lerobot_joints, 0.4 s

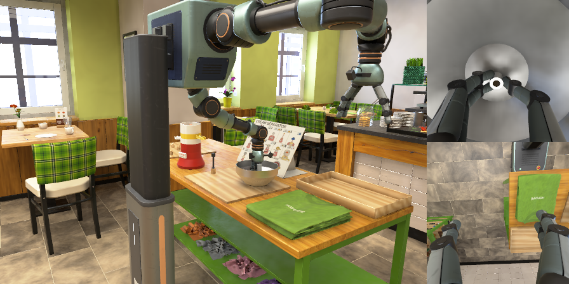R joints -3 93 119 91 -86 -61, 392 -431 439, 0 0 -100, 0 100 0, 126, tips 0 -75 146, 12 74 147, -12 74 147. L joints 28 -3 42 -2 -70 71, 534 209 40, 0 0 -100, -36 -93 0, 11, tips 0 14 144, 12 -14 146, -12 -13 145. Torso joints 932. Base. Camera -482 -1002 562, 52 83 -21, 85 -53 0
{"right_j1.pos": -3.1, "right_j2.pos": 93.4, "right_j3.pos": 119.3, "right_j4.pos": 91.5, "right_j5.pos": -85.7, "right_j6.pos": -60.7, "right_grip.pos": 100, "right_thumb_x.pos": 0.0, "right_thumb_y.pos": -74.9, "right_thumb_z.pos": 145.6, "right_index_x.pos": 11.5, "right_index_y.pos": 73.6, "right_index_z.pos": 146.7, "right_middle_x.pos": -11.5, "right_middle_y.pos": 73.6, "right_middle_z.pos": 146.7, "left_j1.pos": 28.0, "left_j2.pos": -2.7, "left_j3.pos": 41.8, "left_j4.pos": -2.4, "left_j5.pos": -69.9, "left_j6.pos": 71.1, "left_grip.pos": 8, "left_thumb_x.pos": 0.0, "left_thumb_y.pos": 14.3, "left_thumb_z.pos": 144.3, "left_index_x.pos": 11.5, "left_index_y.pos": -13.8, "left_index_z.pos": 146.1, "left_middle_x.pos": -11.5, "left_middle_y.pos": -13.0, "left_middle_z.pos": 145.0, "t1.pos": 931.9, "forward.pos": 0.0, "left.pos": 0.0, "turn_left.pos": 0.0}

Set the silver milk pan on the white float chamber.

{"right_j1.pos": -2.3, "right_j2.pos": 92.0, "right_j3.pos": 119.4, "right_j4.pos": 90.7, "right_j5.pos": -87.1, "right_j6.pos": -60.6, "right_grip.pos": 100, "right_thumb_x.pos": 0.0, "right_thumb_y.pos": -74.9, "right_thumb_z.pos": 145.6, "right_index_x.pos": 11.5, "right_index_y.pos": 73.6, "right_index_z.pos": 146.8, "right_middle_x.pos": -11.5, "right_middle_y.pos": 73.6, "right_middle_z.pos": 146.8, "left_j1.pos": 24.2, "left_j2.pos": -1.8, "left_j3.pos": 52.6, "left_j4.pos": -1.5, "left_j5.pos": -76.8, "left_j6.pos": 70.1, "left_grip.pos": 0, "left_thumb_x.pos": 0.0, "left_thumb_y.pos": -0.6, "left_thumb_z.pos": 137.7, "left_index_x.pos": 11.5, "left_index_y.pos": -0.7, "left_index_z.pos": 140.5, "left_middle_x.pos": -11.5, "left_middle_y.pos": -3.0, "left_middle_z.pos": 141.0, "t1.pos": 932.0, "forward.pos": 0.0, "left.pos": 0.1, "turn_left.pos": 0.0}
